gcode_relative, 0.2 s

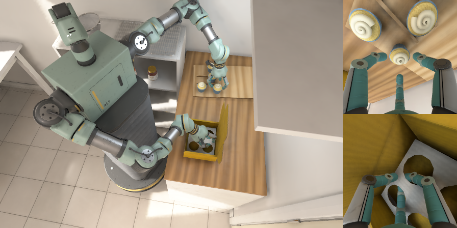R 502 221 33, 60 30 -74, -66 -34 -67, 12, tips 0 -14 142, 11 10 145, -9 10 144. L 345 541 89, 16 0 -99, -30 95 -4, 65, tips 0 41 147, 35 -20 147, -35 -20 147. Base. Camera 602 -230 1099, -31 38 -87, 79 61 -2

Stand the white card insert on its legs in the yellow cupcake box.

T1 G91 G1 X-1.7 Y-1.4 Z2.4 A0.0 B0.0 C0.0 S14.2
T1 M100 (thumb) 0.0 -2.6 0.8
T1 M100 (index) 1.5 1.1 0.3
T1 M100 (middle) -1.5 1.2 0.3
T2 G91 G1 X0.3 Y0.2 Z-16.1 A0.0 B0.0 C0.0 S64.0
T2 M100 (thumb) 0.0 -2.8 0.2
T2 M100 (index) -1.7 0.7 0.1
T2 M100 (middle) 1.4 0.6 0.1
